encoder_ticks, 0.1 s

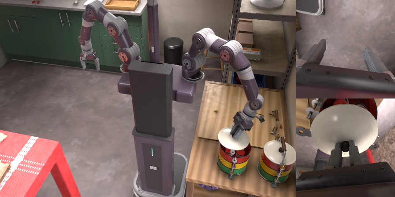R joints 122 20 59 67 -26 47 137, -194 -457 240, -19 30 -93, -86 -51 1, 21. L joints 72 24 29 102 0 25 -72, 172 528 267, 0 0 -100, 0 100 0, 94. Torso joints 883. Base. Camera -1248 -347 1396, 71 24 -67, 27 -96 -5
3439,2272,2719,2810,1751,2581,3611,21,2863,2317,2380,3209,2047,2336,1234,94,883,0,0,2048

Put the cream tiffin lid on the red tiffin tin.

3436,2297,2705,2789,1757,2592,3607,0,2863,2316,2380,3209,2047,2335,1234,94,883,0,0,2048
